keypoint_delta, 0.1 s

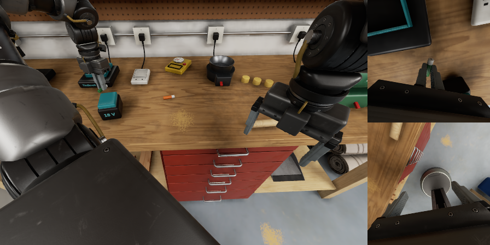R 197 273 193, 0 100 0, 74 0 -68, 110. L -353 378 563, -4 100 -9, 93 0 -36, 11. Camera 421, 0 73 68, 100 0 0

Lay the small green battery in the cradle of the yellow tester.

R501500499500500501500500501 L530462515488500513513500512
